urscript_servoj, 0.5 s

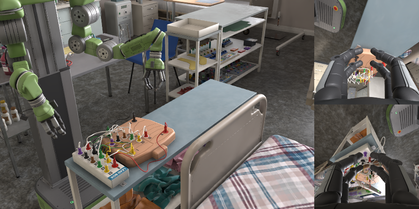R joints 21 -20 81 58 135 155 -48, 483 -270 165, 15 28 -95, -87 49 0, 17, tips 18 -16 146, 18 16 147, -18 17 147, -18 -17 147. L joints 21 -20 87 48 80 -147 -107, 494 268 167, 15 -30 -94, 90 44 0, 17, tips 18 16 146, 18 -16 146, -18 -17 146, -18 17 147. Torso joints 729. Base. Camera 1518 -750 855, -62 63 -48, 73 69 -3
servoj([0.3719, -0.3516, 1.4133, 1.0204, 2.3477, 2.6987, -0.8430]) # right
rq_move(221) # right
set_thumb([0.018, -0.016, 0.146]) # right
set_index([0.018, 0.016, 0.147]) # right
set_middle([-0.018, 0.017, 0.147]) # right
set_ring([-0.018, -0.017, 0.147]) # right
servoj([0.3681, -0.3490, 1.5249, 0.8429, 1.4034, -2.5679, -1.8689]) # left
rq_move(221) # left
set_thumb([0.018, 0.016, 0.146]) # left
set_index([0.018, -0.016, 0.146]) # left
set_middle([-0.018, -0.017, 0.146]) # left
set_ring([-0.018, 0.017, 0.147]) # left
set_torso([0.729])
set_base([0.000, 0.000, 0.0000])

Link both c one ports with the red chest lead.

servoj([0.4183, -0.3058, 1.4101, 0.9632, 2.3246, 2.7654, -1.0141]) # right
servoj([0.4442, -0.3810, 1.5344, 0.8674, 1.4812, -2.6402, -1.8721]) # left
set_index([0.018, -0.017, 0.146]) # left
set_torso([0.731])
